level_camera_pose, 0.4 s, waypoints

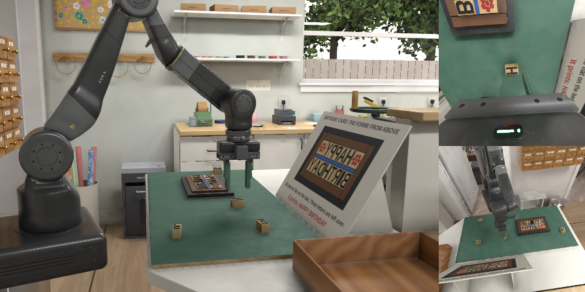R 52 281 1097, 0 100 0, 98 0 21, 46. Camera 355, 0 16 99, 100 0 0
R513570524500600500598500521046

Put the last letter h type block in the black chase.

R513571525500600500598500521046
